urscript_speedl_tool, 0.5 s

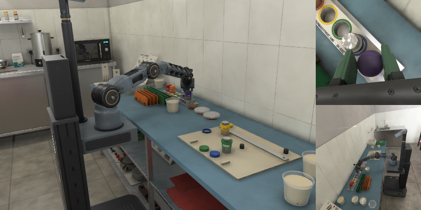R 199 485 1914, 13 73 68, 98 0 -18, 43. Base. Camera 1390, -1 30 95, 100 4 0

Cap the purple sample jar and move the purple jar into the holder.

speedl(in_tool([-0.015, -0.001, 0.018, 0.00, 0.00, 0.00]), a=5)
rq_move(97)
set_base([0.000, 0.000, 0.000])
